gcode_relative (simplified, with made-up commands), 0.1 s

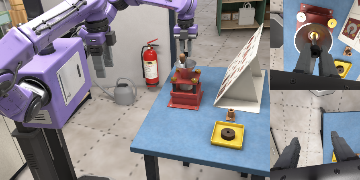R 340 -152 368, 0 0 -100, 0 100 0, 66. L 563 253 243, 0 0 -100, 99 -14 0, 21. Base. Camera 634 -855 710, -24 83 -50, 97 22 -11

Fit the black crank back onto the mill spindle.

T2 G91 G1 X-1.3 Y-0.1 Z0.0 A0.0 B0.0 C0.0 S0.0
